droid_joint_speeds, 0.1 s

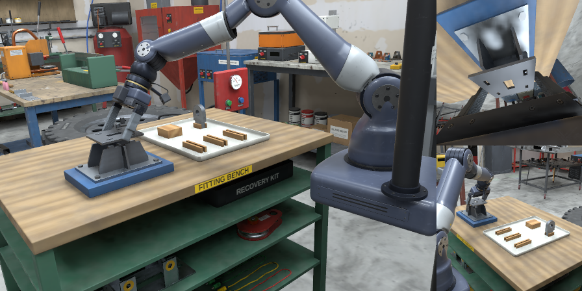R joints -31 54 54 33 54 -67, 578 433 124, 7 56 -83, -99 12 0, 104. Torso joints 503. Base. Camera -311 961 393, 67 -68 -31, -72 -69 -5

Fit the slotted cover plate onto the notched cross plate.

[0.00, 0.03, 0.05, 0.03, -0.07, -0.05, 0.15, 0.000, 0.000, 0.000, 0.00]
